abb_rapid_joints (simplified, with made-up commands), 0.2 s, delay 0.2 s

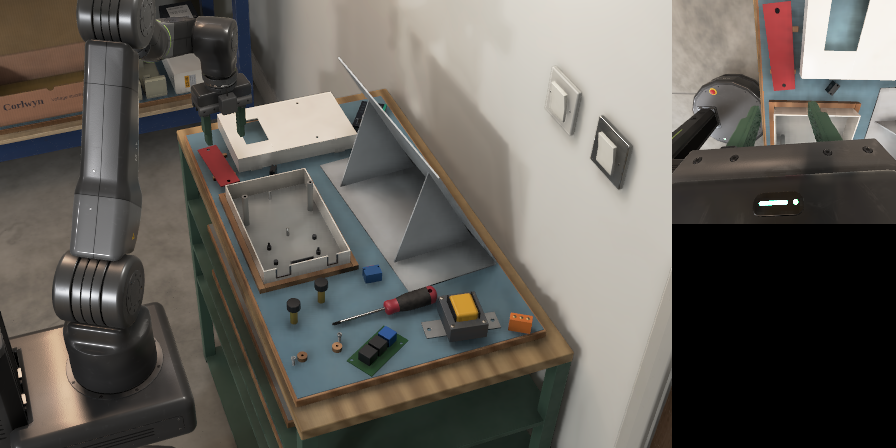R joints -60 39 78 0 63 -36, 380 430 152, 0 0 -100, 99 11 0, 59. Torso joints 423. Base. Camera 19 -1194 1370, 26 70 -66, 94 -34 1
MoveAbsJ [-60.3,39.5,78.1,0.0,62.5,-36.0], v10, fine, tool0;
g_MoveTo 58.6;
Set_torso [422.9];
Set_base [0.0,0.0,0.0];

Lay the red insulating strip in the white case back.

MoveAbsJ [-60.3,44.1,80.8,0.0,55.1,-36.1], v150, fine, tool0;
Set_base [0.0,0.2,0.0];
